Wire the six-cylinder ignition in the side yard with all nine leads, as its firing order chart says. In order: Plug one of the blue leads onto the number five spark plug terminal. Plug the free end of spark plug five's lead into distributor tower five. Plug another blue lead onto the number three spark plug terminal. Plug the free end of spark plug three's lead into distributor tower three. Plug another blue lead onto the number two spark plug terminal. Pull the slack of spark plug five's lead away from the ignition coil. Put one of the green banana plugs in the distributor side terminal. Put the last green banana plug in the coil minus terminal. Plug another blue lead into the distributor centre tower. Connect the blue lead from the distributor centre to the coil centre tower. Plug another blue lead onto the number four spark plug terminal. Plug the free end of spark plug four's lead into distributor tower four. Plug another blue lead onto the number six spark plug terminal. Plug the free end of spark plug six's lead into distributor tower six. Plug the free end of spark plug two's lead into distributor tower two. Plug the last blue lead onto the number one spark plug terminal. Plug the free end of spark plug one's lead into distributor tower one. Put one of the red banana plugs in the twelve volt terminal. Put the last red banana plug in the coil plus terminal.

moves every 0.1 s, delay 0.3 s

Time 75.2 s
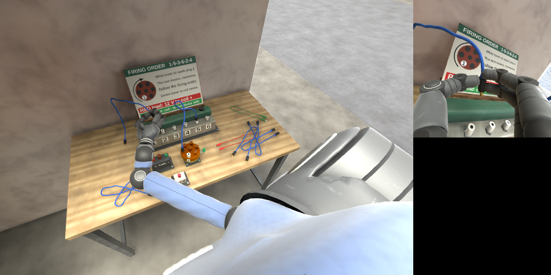C551 R435663424496493600596471502005t500485658i515508660m485516660e536692293 E462550

R523528499496503513500e513502486
R509533516e505499504
R501528531e499498518
R500520538
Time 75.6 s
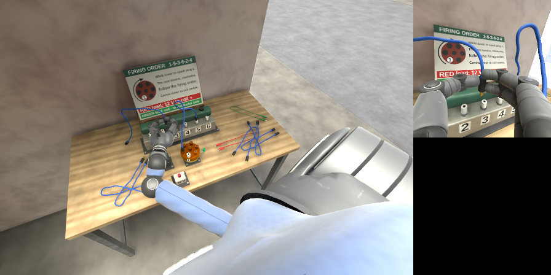C550 R452670418501501600600502499005t500485658i515508660m485516660e544694283 E462550

R501515532
R500512521
R500506509
R500500501
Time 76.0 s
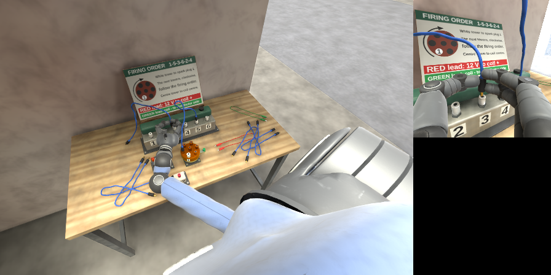C551 R453682432502501600600504498005t500485658i515508660m485516660e543693290 E462550

hold
hold
hold
R500501499
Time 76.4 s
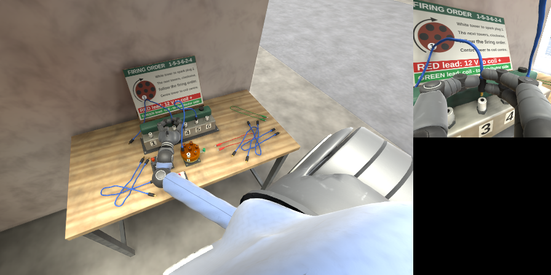C551 R453684436502501600600504498005t500485658i515508660m485516660e542692292 E462550

R500503498500500499500
R500504498500500498500
R500504498
R500503498
